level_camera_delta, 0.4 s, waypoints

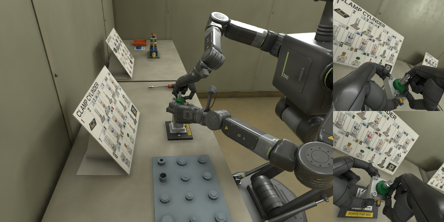R 86 465 846, 1 100 0, -97 0 26, 0, tips 17 38 105, 19 57 106, 7 43 71, -10 40 63, -21 39 57. L 69 468 797, -8 34 94, 100 0 8, 52, tips 15 -14 124, 24 -80 125, 6 -80 126, -10 -43 56, -22 -42 51. Base. Camera 614, 1 53 85, 100 -2 0

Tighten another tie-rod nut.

R501500498501596500501t502508496i501494497m500500497r500500497l500500497 L500500500499500500485t503463490i498520496m499518496r499500501l501501501 B501500500
